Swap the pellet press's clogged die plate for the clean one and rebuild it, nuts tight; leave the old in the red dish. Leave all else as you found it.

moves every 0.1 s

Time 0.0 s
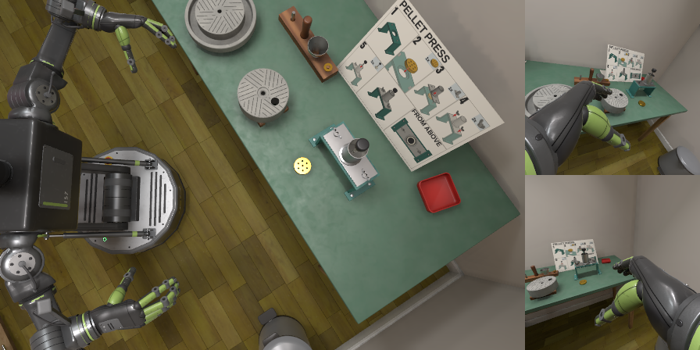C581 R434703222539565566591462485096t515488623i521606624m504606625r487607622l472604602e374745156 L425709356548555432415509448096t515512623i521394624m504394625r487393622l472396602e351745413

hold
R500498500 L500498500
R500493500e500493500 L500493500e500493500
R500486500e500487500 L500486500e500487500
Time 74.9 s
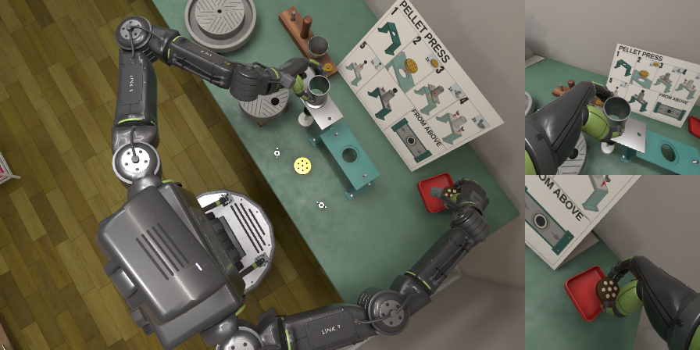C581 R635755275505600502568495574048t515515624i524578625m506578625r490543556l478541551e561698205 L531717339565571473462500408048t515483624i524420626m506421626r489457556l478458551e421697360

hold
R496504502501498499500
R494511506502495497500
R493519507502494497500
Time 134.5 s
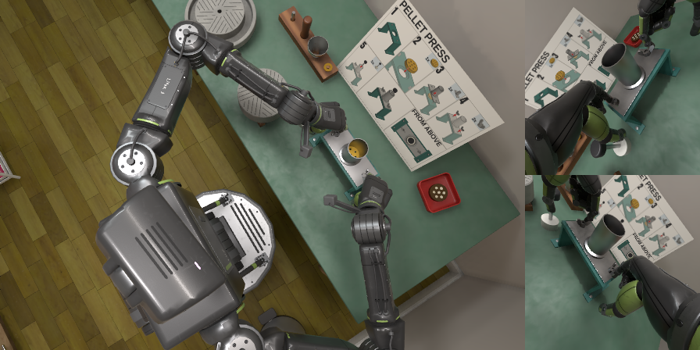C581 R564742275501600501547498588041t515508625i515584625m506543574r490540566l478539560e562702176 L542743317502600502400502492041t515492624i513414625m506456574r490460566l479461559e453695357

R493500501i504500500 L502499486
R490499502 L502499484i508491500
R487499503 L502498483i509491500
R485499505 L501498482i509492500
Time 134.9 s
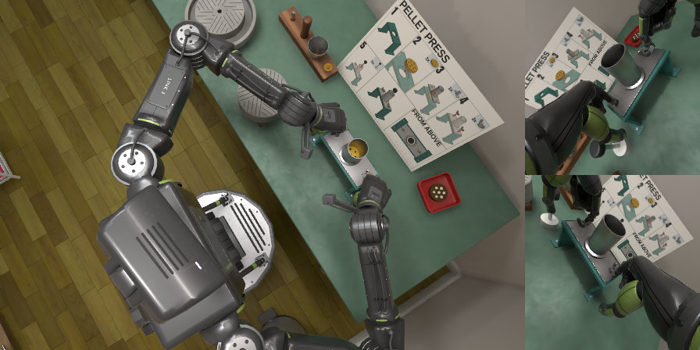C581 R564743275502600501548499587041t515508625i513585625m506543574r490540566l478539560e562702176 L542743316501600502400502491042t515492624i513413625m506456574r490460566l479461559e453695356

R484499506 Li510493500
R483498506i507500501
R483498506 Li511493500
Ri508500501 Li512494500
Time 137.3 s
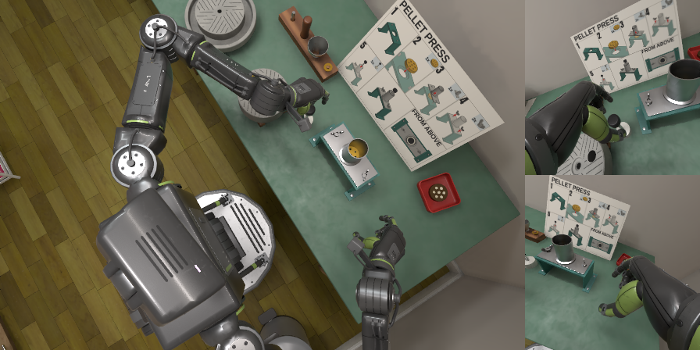C581 R563722250483593534584496554041t515508625i515585625m506543574r490540566l478539560e551696145 L531732329523596485426507433041t515492624i515414625m506456574r490460566l479461559e436694360

R499489477508513507500 L489498510495483496500e492501501
R499492481506510506500 L488499509494483497500
R499492486504507504500 L488498509494483496500
R499495493502504502500 L490498510494484496500
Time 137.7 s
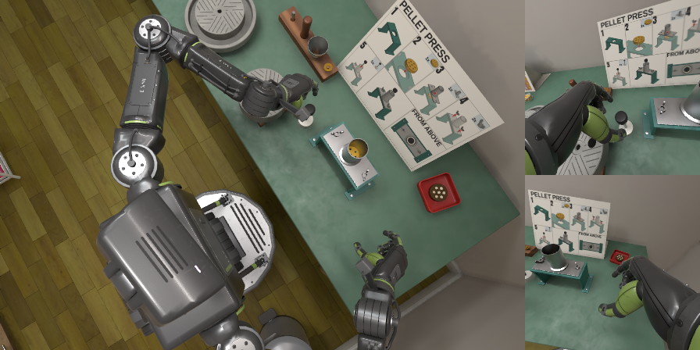C581 R564717242481587546592500539041t515508625i515585625m506543574r490540566l478539560e544694136 L526732333534593484449503414041t515492624i515414625m506456574r490460566l479461559e432695361

R499498498 L491499509495486497500
L493503506497490498500
L495506503498494499500
L497504501499497499500
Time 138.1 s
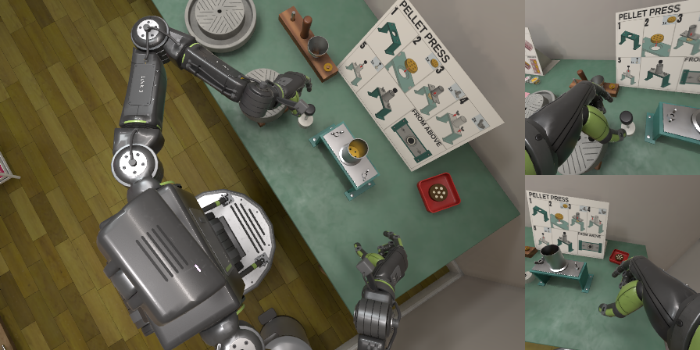C581 R564717242481587546592500539041t515508625i515585625m506543574r490540566l478539560e544694135 L524733336539591484462500408041t515492624i515414625m506456574r490460566l479461559e431697361

hold
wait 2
Li500499500
Lt500505501i502494501m499499512
Lt500512501i505490501m499487534
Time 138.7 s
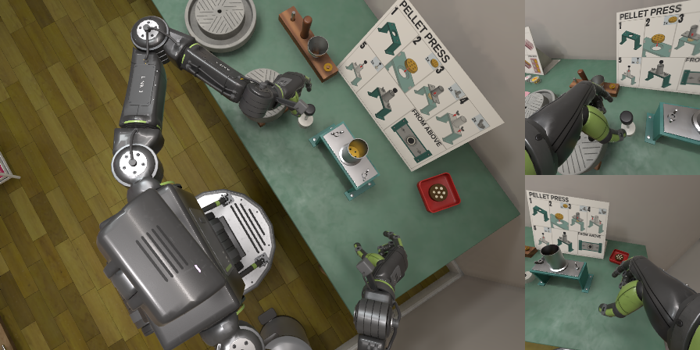C581 R564717242481587546592500539041t515508625i515585625m506543574r490540566l478539560e544694135 L524733336539591484462501408043t515493625i515412626m506457577r490460566l479461559e430697361

Lt500517499i506484499m499457547
Lt500515498i506489499m501443536
Li504491498m501453515
Lm501475501
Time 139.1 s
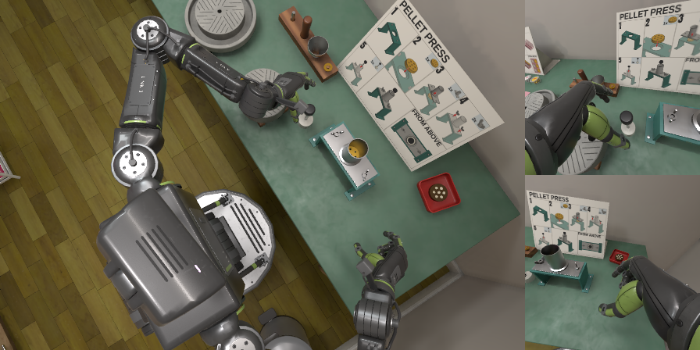C581 R564717242481587546592500539041t515508625i515585625m506543574r490540566l478539560e544694135 L524733336539591484462501408096t515511623i523396625m506403626r490460566l479461559e430697361

hold
hold
Lm500499500
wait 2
L500500499t500498501i500501501m500502501
L502507498t500483501i500512501m500513500
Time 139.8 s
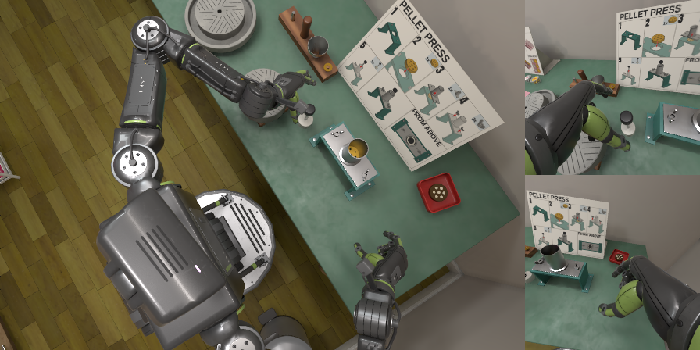C581 R564717242481587546592500539041t515508625i515585625m506543574r490540566l478539560e544694135 L524733336539591484462501408096t515512623i523395624m506394625r490460566l479461559e431697361

L505514497i500514501m500512500
L507518496t500488500i500513500m500511499
L508519496i500511500m500512500
L507517496t500499498i500510500m500512500
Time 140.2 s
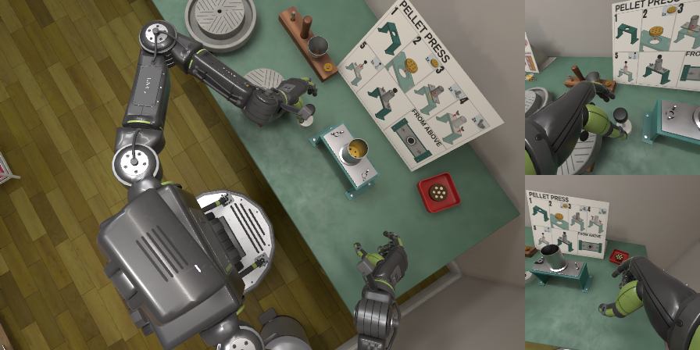C581 R564717242481587546592500539041t515508625i515585625m506543574r490540566l478539560e544694135 L528741334539591484462500408069t515495626i523412625m506410625r490460566l479461559e434701360

L504512498500500500500t500498498i500505500m500505500
L502506499t500499500i501500500
Lt500491500i500504500m500504500r500500499l500500499
Lt500495500i500502500m500503500r500499500l500500501
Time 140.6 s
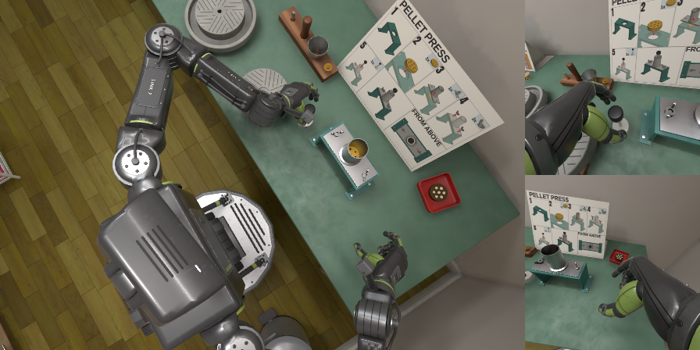C581 R564717242481587546592500539041t515508625i515585625m506543574r490540566l478539560e544694135 L529745334539591484462500408061t515493625i524417625m506416625r490460566l479461559e436703360

Lt500496500r500500501l500500501
Lt500493500i500503500m500504500r500500499l501500500
Lt500499500i500499500m501500500r500501500
Li500499500m500499500
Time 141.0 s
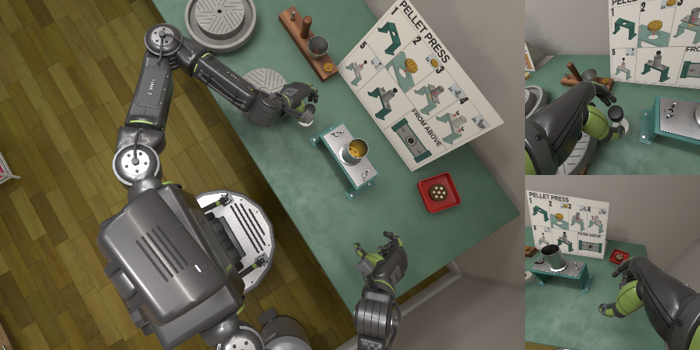C581 R564717242481587546592500539041t515508625i515585625m506543574r490540566l478539560e544694135 L529745334539591484462500408052t515487624i524419625m506419625r490460566l479461559e436703360

Lm500498500r500500501
Lt500501500
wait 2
Lt500495500i500505500m500505500
hold
Lt500495500i500505500m500505500
Lt500496500i500505500m500505500
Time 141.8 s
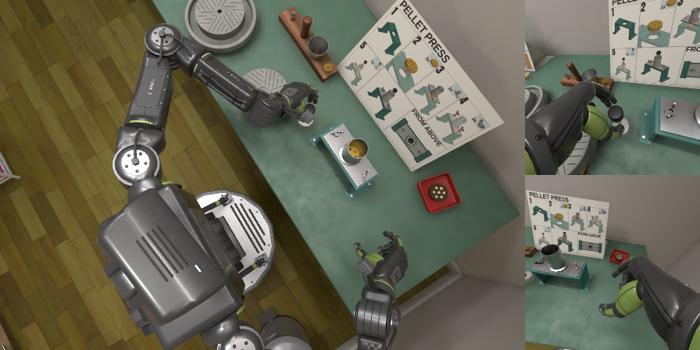C581 R564717242481587546592500539041t515508625i515585625m506543574r490540566l478539560e544694135 L529745334539591484462500408044t515483624i524424625m506423625r490460566l479461559e436703360

L499499500t500496500i500505500m500505500
Lt500496500i500505500m500505500e499496501
Lt500496500i500505500m500505500
Lt500496500i500505500m500505500
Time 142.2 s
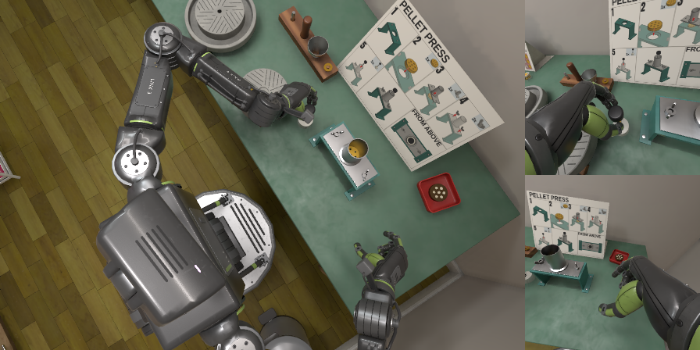C581 R564717242481587546592500539041t515508625i515585625m506543574r490540566l478539560e544694135 L529745334539591484462500408035t515479624i524429625m506429625r490460566l479461559e436702360

Lt500496500i500505500m500505500
Lt500495500i500506500m500505500
Lt499500500i500501500m500502500
Lt500489497i499505498m500504498r500500499l500500499
